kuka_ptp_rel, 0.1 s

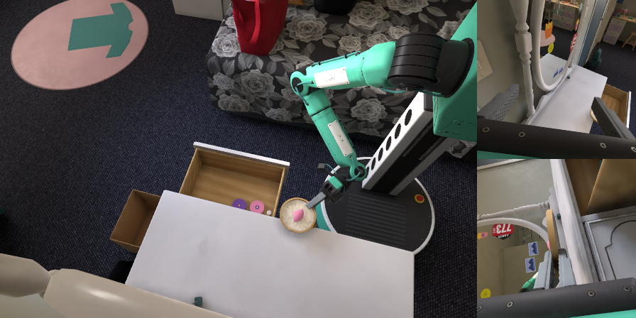R joints -31 38 -35 111 -82 -84 27, 308 -389 799, 78 -62 -4, -3 4 -100, 8. L joints 71 29 -38 123 -106 72 16, 521 0 1347, 41 -81 -41, -90 -43 -6, 110. Torso joints 712. Camera 717 -491 1828, -45 -16 -88, -27 96 -4

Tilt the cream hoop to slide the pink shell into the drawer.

R: PTP_REL {A1 -0.62, A2 0.05, A3 2.19, A4 -0.23, A5 2.16, A6 -1.60, A7 0.37}
R: GRIP(0.0)
